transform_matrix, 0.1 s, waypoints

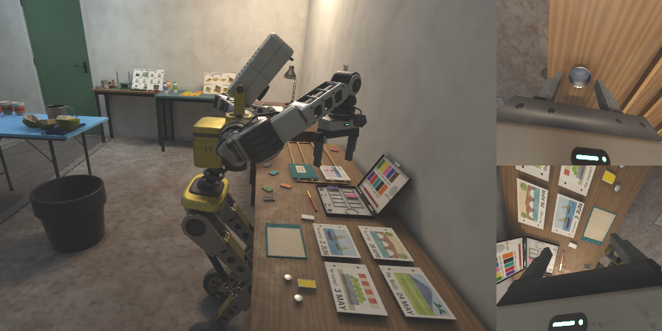R 349 -310 308, 0 0 -100, -83 -56 0, 110. L 159 567 40, 0 0 -100, 100 4 0, 62. Base. Camera 164 -1102 596, -7 92 -38, 100 9 4
right matrix: 0.555 -0.832 0.001 0.349 -0.832 -0.555 0.001 -0.310 0.000 -0.002 -1.000 0.308; gripper: 0.110
left matrix: -0.035 0.999 0.004 0.159 0.999 0.035 0.003 0.567 0.003 0.004 -1.000 0.040; gripper: 0.062
base: 0.000 0.000 0.000

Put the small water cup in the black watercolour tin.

right matrix: 0.555 -0.832 0.001 0.349 -0.832 -0.555 0.001 -0.310 0.000 -0.002 -1.000 0.307
left matrix: -0.044 0.999 0.006 0.160 0.999 0.044 0.004 0.568 0.003 0.006 -1.000 0.023
base: 0.000 0.000 -0.001
